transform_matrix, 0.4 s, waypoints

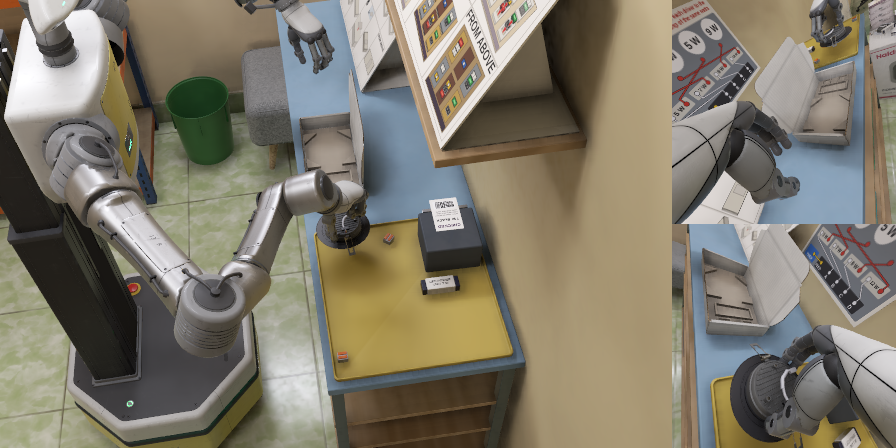R 552 -197 896, 1 -1 -100, 71 71 0, 67, tips 11 7 134, 26 91 135, 7 89 135, -11 47 60. L 542 305 935, 5 -7 -100, -63 77 -9, 40, tips 14 -23 134, 25 -79 136, 6 -79 136, -11 -79 132. Base. Camera 455 -1254 2170, 5 64 -77, 99 -15 -6
right matrix: -0.705 0.709 0.014 0.552 0.709 0.705 -0.012 -0.197 -0.018 0.001 -1.000 0.896; gripper: 0.067; thumb: 0.011 0.007 0.134; index: 0.026 0.091 0.135; middle: 0.007 0.089 0.135; ring: -0.011 0.047 0.060
left matrix: -0.775 -0.630 0.052 0.542 -0.632 0.772 -0.071 0.305 0.005 -0.088 -0.996 0.935; gripper: 0.040; thumb: 0.014 -0.023 0.134; index: 0.025 -0.079 0.136; middle: 0.006 -0.079 0.136; ring: -0.011 -0.079 0.132
base: 0.000 0.000 0.000

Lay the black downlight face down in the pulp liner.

right matrix: -0.724 0.690 0.012 0.540 0.690 0.724 -0.003 -0.037 -0.011 0.007 -1.000 0.898; gripper: 0.053; thumb: 0.012 0.029 0.132; index: 0.025 0.079 0.134; middle: 0.007 0.077 0.133
left matrix: -0.775 -0.630 0.053 0.542 -0.632 0.772 -0.071 0.305 0.004 -0.089 -0.996 0.935; middle: 0.007 -0.078 0.135
